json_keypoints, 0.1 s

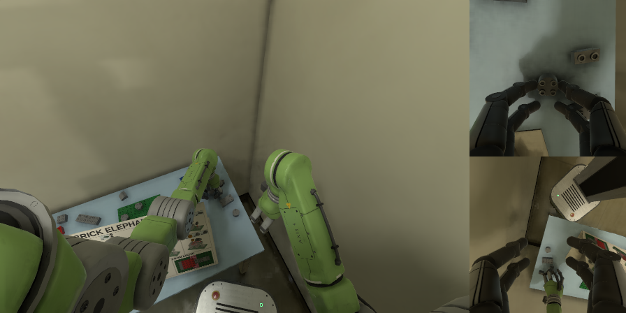R 344 -54 312, 0 0 -100, -77 63 0, 60, tips 18 -38 146, 18 37 147, -18 37 147, -18 -38 147. L 512 196 22, -9 -2 -100, 25 -97 0, 29, tips 19 22 146, 18 -23 146, -18 -19 146, -18 19 146. Base. Camera 104 13 931, 57 10 -81, 17 -99 0
{"right": {"points": [344.5, -53.9, 432.3, 375.2, -79.2, 312.3, 313.6, -28.8, 312.4], "thumb": [18.4, -38.1, 146.4], "index": [18.4, 37.5, 146.5], "middle": [-18.4, 37.5, 146.5], "ring": [-18.4, -38.0, 146.5]}, "left": {"points": [522.8, 198.2, 141.9, 518.5, 171.8, 22.4, 506.3, 219.5, 22.4], "thumb": [18.6, 22.3, 146.3], "index": [18.4, -22.9, 146.3], "middle": [-18.4, -19.3, 146.0], "ring": [-18.4, 18.7, 146.1]}, "base": [0.0, 0.0, 0.000]}

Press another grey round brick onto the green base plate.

{"right": {"points": [344.8, -53.7, 432.2, 375.5, -79.2, 312.2, 313.7, -28.6, 312.2], "thumb": [18.4, -38.7, 146.8], "index": [18.4, 37.7, 146.6], "middle": [-18.4, 37.7, 146.6], "ring": [-18.4, -38.5, 146.6]}, "left": {"points": [522.9, 198.2, 141.7, 516.4, 180.8, 22.1, 508.8, 210.6, 22.1], "thumb": [18.6, -0.7, 137.3], "index": [18.4, 9.1, 132.3], "middle": [-18.4, 9.7, 132.0], "ring": [-18.4, -10.3, 132.1]}, "base": [-0.2, 0.0, 0.000]}
